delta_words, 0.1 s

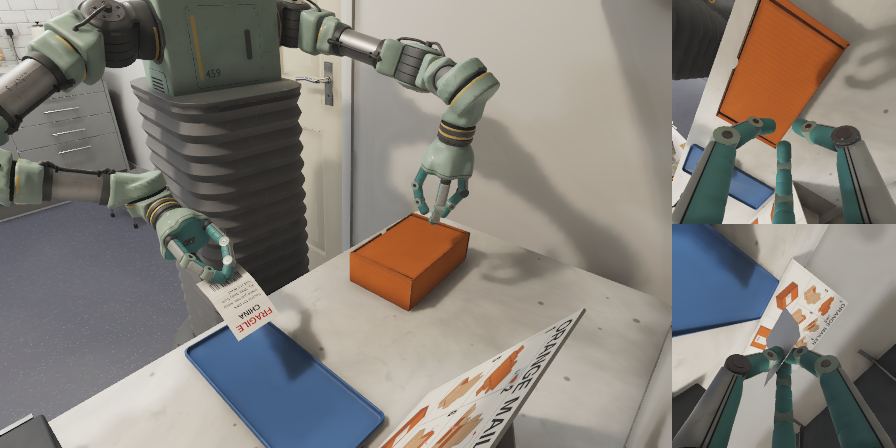R -183 379 513, 70 31 -65, 22 -95 -21, 0, tips 0 -8 147, 5 3 146, -5 3 145. L 186 366 694, -10 99 9, 95 7 32, 23, tips 0 19 146, 17 -10 146, -17 -10 146. Base. Camera 538, -1 49 87, 100 1 0

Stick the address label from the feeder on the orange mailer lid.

R right 67 down 2 away 54 tipaway 0 open 11t500518489i482490487m518490487 L right 0 open 1t500500500i500500500m500500500 B500500500
